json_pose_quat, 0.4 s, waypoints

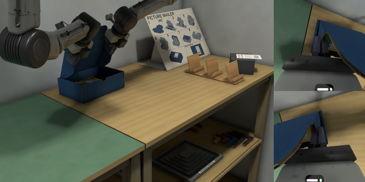R 335 -198 165, 59 4 -81, 2 -100 -3, 2. L 315 3 165, 58 7 -81, 17 -99 3, 2. Base. Camera -703 603 488, 68 -63 -37, -68 -73 -2
{"right": {"position": [0.335, -0.198, 0.165], "rotation": [0.019, -0.951, -0.006, -0.308], "gripper": 0.002}, "left": {"position": [0.315, 0.003, 0.165], "rotation": [0.012, -0.948, -0.084, -0.307], "gripper": 0.002}, "base": [0.000, 0.000, 0.000]}

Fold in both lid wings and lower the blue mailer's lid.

{"right": {"position": [0.313, -0.199, 0.137], "rotation": [0.031, -0.902, 0.010, -0.431], "gripper": 0.000}, "left": {"position": [0.294, 0.000, 0.137], "rotation": [0.007, -0.896, -0.095, -0.433], "gripper": 0.000}}
